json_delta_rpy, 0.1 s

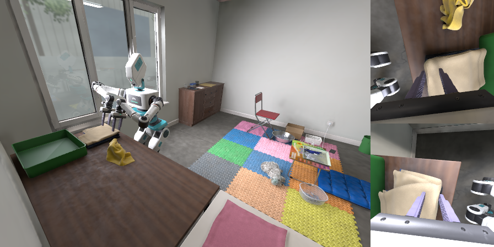R 414 -129 819, 33 -1 -94, -94 5 -33, 45. L 424 58 821, 34 -2 -94, 94 -5 34, 45. Base. Camera 1111 1279 1478, -76 -51 -41, -57 82 3

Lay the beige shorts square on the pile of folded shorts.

{"right": {"position": {"x": -3.5, "y": 0.1, "z": 6.6}, "rotation": {"roll": -0.1, "pitch": 1.1, "yaw": 0.0}, "grip": 0.39}, "left": {"position": {"x": -3.0, "y": 0.1, "z": 6.1}, "rotation": {"roll": 0.1, "pitch": 1.3, "yaw": 0.0}, "grip": 0.39}}
